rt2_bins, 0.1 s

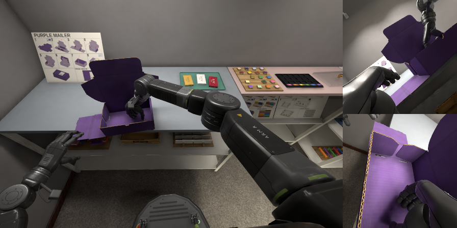R 536 132 802, -12 -15 -98, 40 90 -19, 37, tips 15 21 125, 21 75 125, 4 72 125, -13 72 122, -27 74 109. L 388 381 804, 68 -20 -71, -68 21 -70, 96, tips 15 10 124, 21 -104 125, 4 -103 125, -13 -104 122, -28 -102 103. Base. Head -5 47. Camera 101 -6 1340, 63 -6 -77, -8 -100 1

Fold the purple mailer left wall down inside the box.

0 128 128 128 128 128 128 118 128 128 128 128 127 129 128 128 128 128 128 128 128 128 128 123 128 121 126 120 134 0 127 129 127 128 127 127 128 126 127 128 126 128 128 127 128 128 128 128 128 128
